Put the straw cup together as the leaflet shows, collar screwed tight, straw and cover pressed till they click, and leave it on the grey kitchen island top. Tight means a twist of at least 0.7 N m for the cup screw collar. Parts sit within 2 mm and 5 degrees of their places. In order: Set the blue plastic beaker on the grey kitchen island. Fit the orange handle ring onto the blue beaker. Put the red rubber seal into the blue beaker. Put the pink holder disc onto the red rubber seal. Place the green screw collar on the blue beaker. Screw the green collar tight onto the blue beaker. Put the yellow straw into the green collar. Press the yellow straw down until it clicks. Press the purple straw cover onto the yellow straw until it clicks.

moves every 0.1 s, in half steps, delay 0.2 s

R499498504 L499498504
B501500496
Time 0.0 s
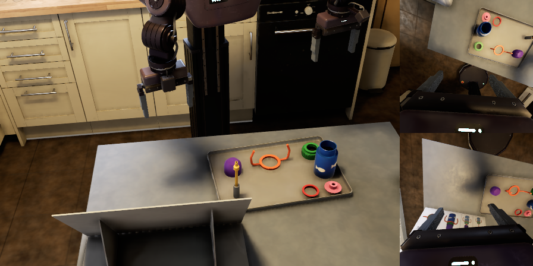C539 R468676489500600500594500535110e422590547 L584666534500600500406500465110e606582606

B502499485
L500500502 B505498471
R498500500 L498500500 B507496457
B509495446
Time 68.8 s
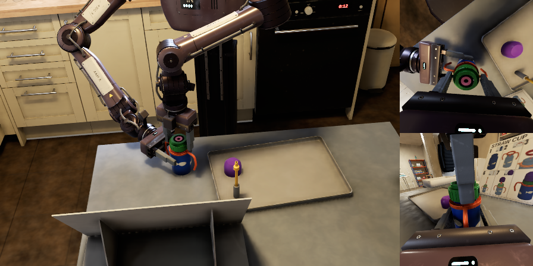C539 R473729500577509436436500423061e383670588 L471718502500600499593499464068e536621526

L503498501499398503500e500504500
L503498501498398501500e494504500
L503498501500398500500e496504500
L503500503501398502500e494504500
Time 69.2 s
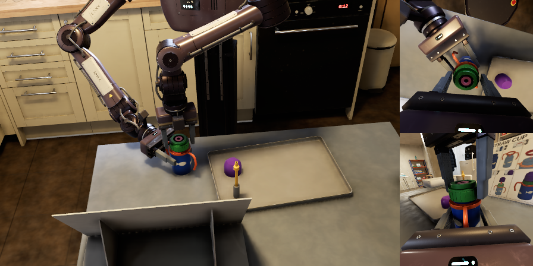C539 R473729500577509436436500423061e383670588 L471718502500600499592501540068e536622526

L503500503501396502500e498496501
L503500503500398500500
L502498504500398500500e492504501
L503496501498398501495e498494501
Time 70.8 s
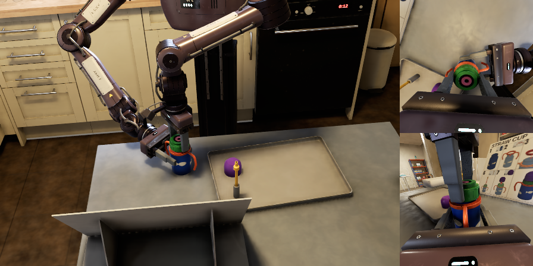C539 R473729500577509436436500423061e383670588 L471718502500600499446501584057e536622526

L502498504500602500500
L503498501500604500500e483472507
L503498501499602498500
L503498503499604498500
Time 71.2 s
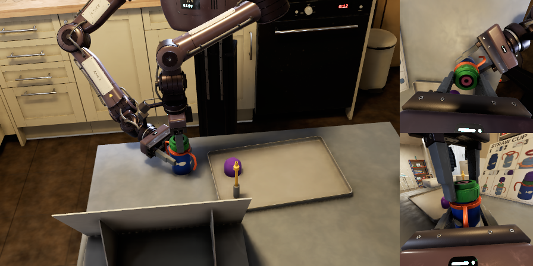C539 R473729500577509436436500423061e383670588 L471718502500600499505501600057e534616527

L503500503499604498500
L503498503499604498500e475472513
L503498503499604498500
L503498503499604498500e487492505
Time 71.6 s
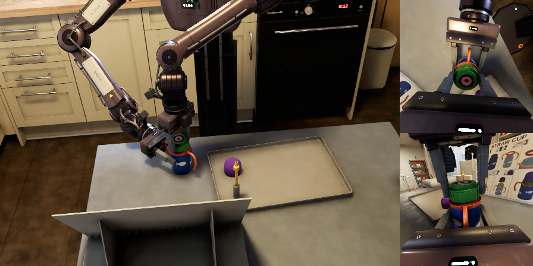C539 R473729500577508436436500423061e383671588 L471718502500600499575501567057e531610529

L503498501499604498500e494504500
L504500500499604498500e497506499
L504500500499602498500e494504500
L503500503499602498500e492504501
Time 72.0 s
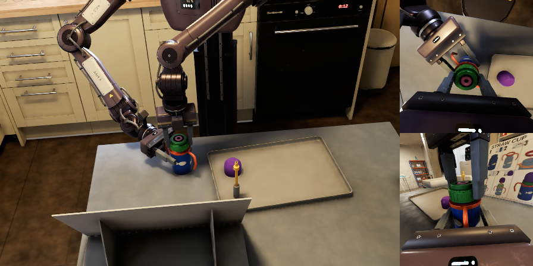C539 R473729500577508436436500423061e383671588 L471718502500600499600500493057e530608530

L503498503499604498500e492502501
L503498501499604498500e494504500
L503500501497604499500e496504500
L503500501497604499500e494504500
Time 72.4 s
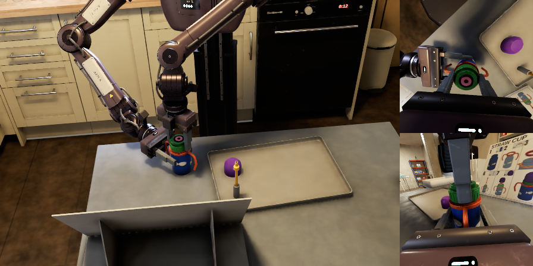C539 R473729500577508436436500423061e383671588 L471718502500600500566500424057e530608530

L504498500497604499500e496504500
L503498501497604499500e496506500
L503498501497604499500e497506499
L503500501497604499500e497506499
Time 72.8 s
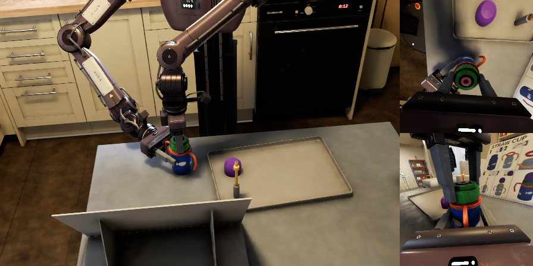C539 R473729500577508436436499423061e383671588 L471718502500600500492500400057e530608530

L503500501497606499500e493496503
L503498501497598499500
L503498501498560501500
hold
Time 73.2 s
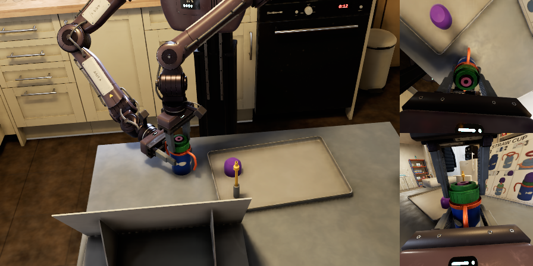C539 R473729500577508436436499423061e383671588 L471718502500600500423500436057e529607530

hold
L503498501498504501500
L503498501498506501500
L503498503498518501500
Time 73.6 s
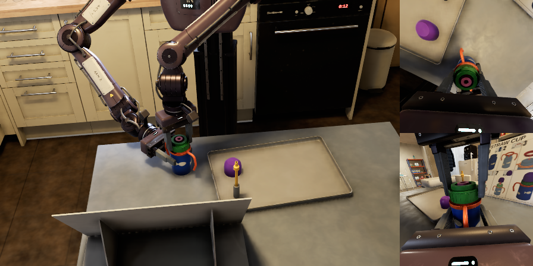C539 R473729500576509435435499424061e383671588 L471718502500600500414500448057e528606531

L503498503498530501500
L503498503498524501500
L502498504
L501498502500506500500
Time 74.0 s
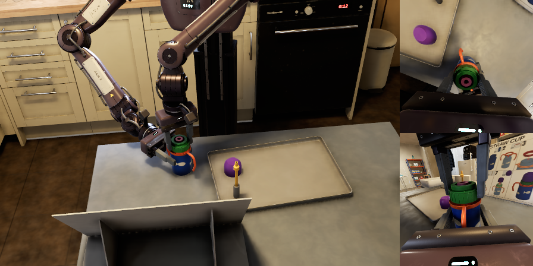C539 R473729500575509435434499424061e383671589 L471718502500600499409500459057e528605531

hold
hold
L503498503500518500500
L503498503500530500500
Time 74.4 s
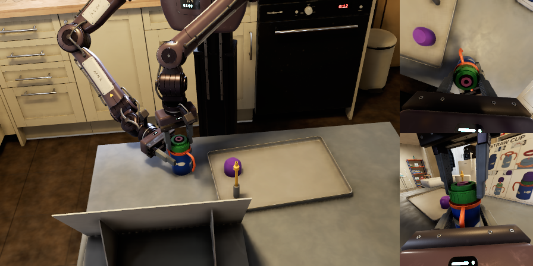C539 R473729500575509435435500424061e383671589 L471718502501600499408500460057e527605531

L503498503498524501500
L503498501
hold
hold
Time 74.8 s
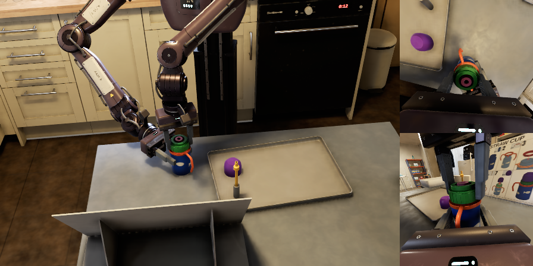C539 R473729500575509434434499425060e383671589 L471718502500600499404500471057e527604532

L503498501500506500515
hold
hold
L503498503
hold
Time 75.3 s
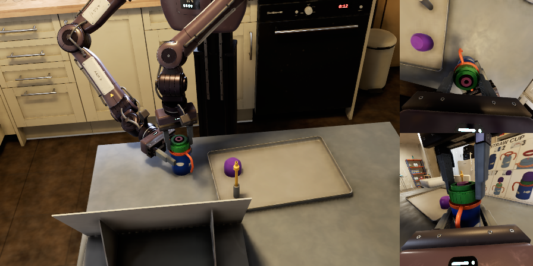C539 R473729500576509435435500424060e383671589 L471718502501600499404500472065e527604532

hold
L503494501
L501484502501500502500
L502470504
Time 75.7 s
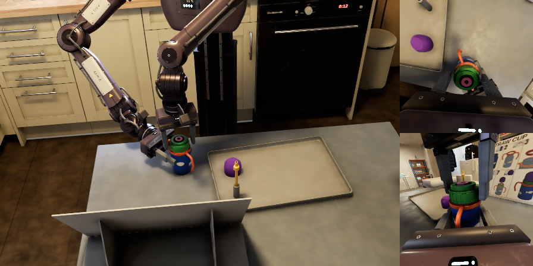C539 R473729500577509437436500423060e383670588 L471718502501600499404500473072e527604532

L503452503
L508440499500494500500
L513436495502486499500
L523442484502470499465
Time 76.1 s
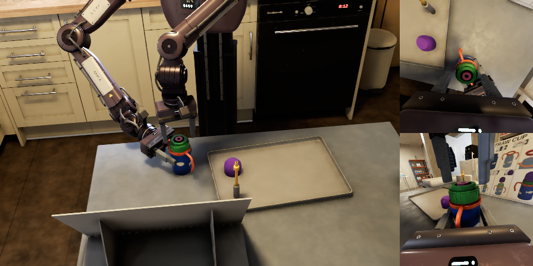C539 R473729500577509436436500423060e383670588 L471709502500600499404500472072e530598534

L537454476500454500500
L551472466500438500500
L562490457500422500500
L569502452500412500500
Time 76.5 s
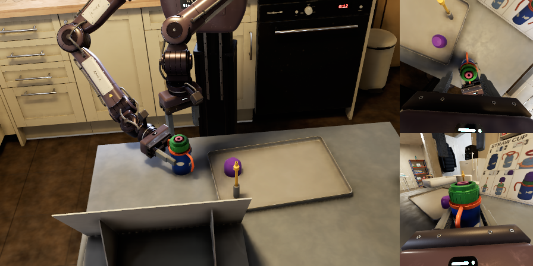C539 R473729501577509436436500423060e383671588 L479699496500600500419500441052e537594534

L572504450500408500500
L572506450500408500500
L572506450500408500500
L570506451498410501500
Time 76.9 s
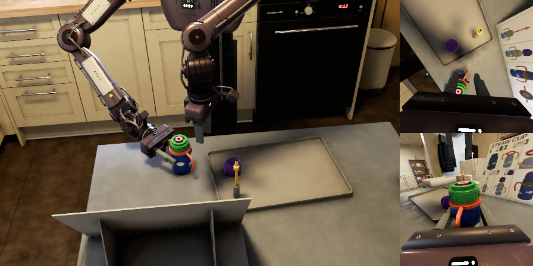C539 R473729500577509436436500423060e383670588 L494700485500600500475500403037e548600530

L566508455497416499500
L557510461499428498500
L544512471500444500500
L529510481500462500500
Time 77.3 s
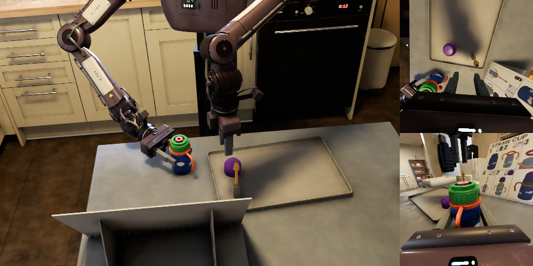C539 R473729500577509436436500423060e383670588 L508702474500600500538500407037e555606528

L516506491500480500500
L507504497500490500500
hold
hold
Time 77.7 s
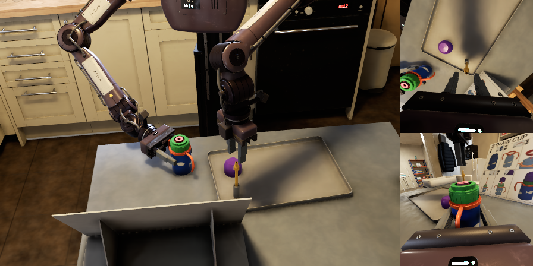C539 R473729500577509436436500423060e383670588 L512704471500600501556501417037e556609527

hold
hold
hold
L500500504
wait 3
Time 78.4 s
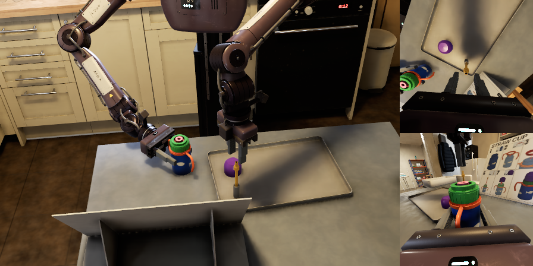C539 R473729500577509436436500423060e383670588 L512704471500600500556500417037e556609527

L501506502
L499514503
L499524503
L499532503
L499532503
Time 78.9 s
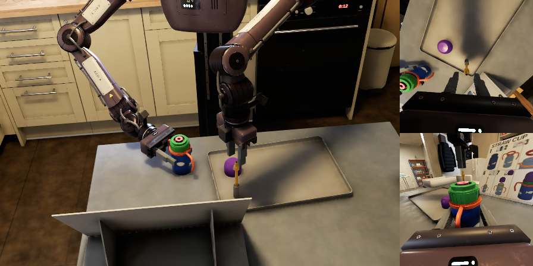C539 R473729500577509436436500423060e383670588 L511707471500600500556500417037e555611527

L501524502498500501484
L502516504
L502508504
hold
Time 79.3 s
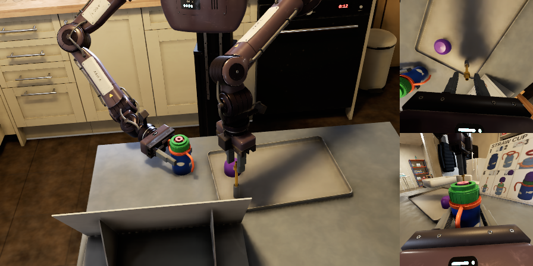C539 R473729500577509436436500423060e383670588 L511713471500600500556500417037e555614526

L501500502
L501500502500500500475
hold
hold
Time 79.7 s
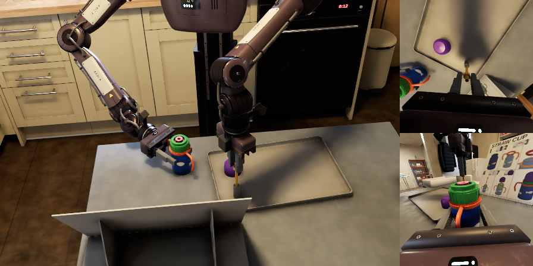C539 R473729500577509436436500423060e383670588 L511714471500600500556500417015e555615526

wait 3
L502488504
L502474504
L501454502
L501438502
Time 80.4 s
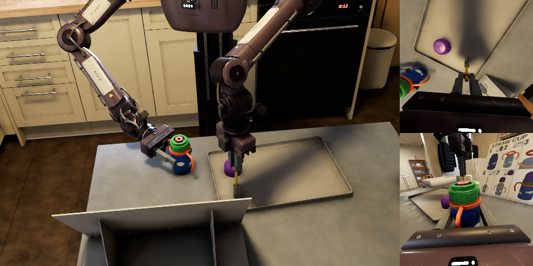C539 R473729500577509436436500423060e383670588 L511712471500600500556500417014e555613526

L500422504
L497410508
L485414517502496499500
L472426527502492499500
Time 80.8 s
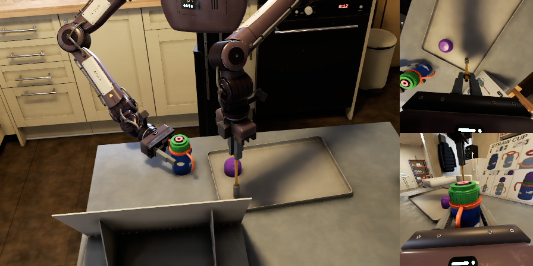C539 R473729500577509436436500423060e383670588 L511698471500600499556500417014e557605529

L455444538500488500500e475462513
L442456548500484500500e470464512
L433468557500482500500e463472511
L424476562500480500500e459478511
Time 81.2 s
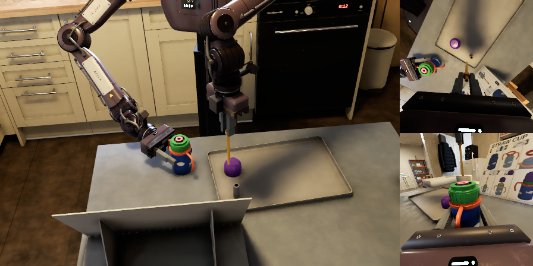C539 R473729500577509436436500423060e383670588 L503683478500600500562500421014e553596532

L422478563500478500500e456484508
L422478563500478500500e453480511
L430484560500480500500e453486511
L436490555501484502500e456490510
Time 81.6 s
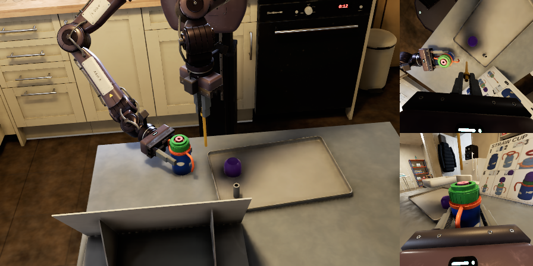C539 R473729500577509436436500423060e383670588 L486677490500600500573500432014e545591535

L451502542501486502500e463494509
L465514530500490500500e470504502
L482522519500494500500e481514495
L493524509e491514493
